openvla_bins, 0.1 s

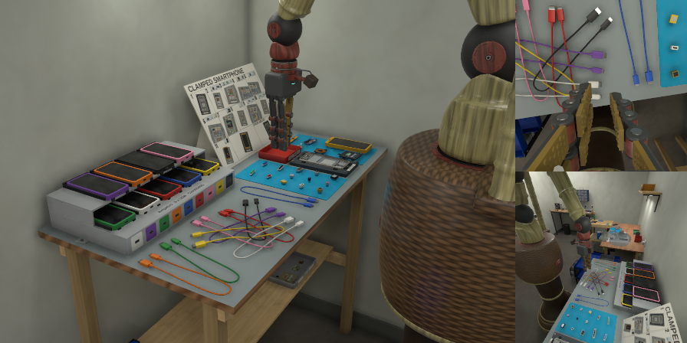R 64 -80 1287, 0 91 41, 60 -33 73, 21. Base. Camera 662, 1 -91 -40

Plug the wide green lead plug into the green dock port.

109 135 120 128 130 128 40 128 128 128
